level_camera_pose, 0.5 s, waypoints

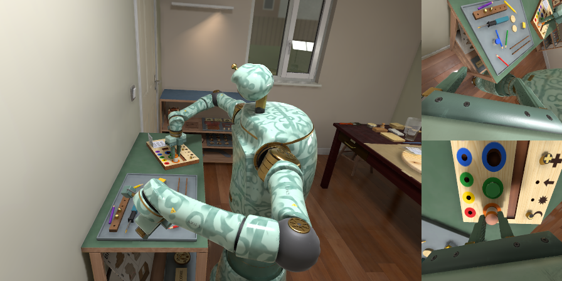R -155 671 1255, 0 100 -1, 71 1 70, 27. L -114 515 568, -8 80 60, 62 -43 66, 105. Base. Camera 735, 3 41 91, 100 -6 0
R461668564500600499571501570027 L472629392492580560562457566105 B500500500

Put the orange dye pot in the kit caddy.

R461669564499600501571500570025 L472629392492579560562456566105 B500501500
